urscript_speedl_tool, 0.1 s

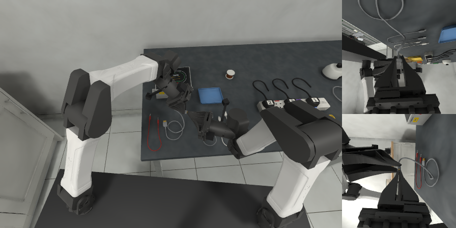R 79 571 379, -93 13 33, 11 99 -8, 1. L 48 569 391, 67 70 -25, 29 6 95, 14. Camera 693, 0 84 55, 100 0 0

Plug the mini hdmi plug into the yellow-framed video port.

speedl(in_tool([0.000, 0.000, 0.000, 0.00, 0.00, 0.00]), a=5) # right
rq_move(177) # right
speedl(in_tool([0.000, 0.000, 0.000, 0.00, 0.00, 0.00]), a=5) # left
rq_move(242) # left
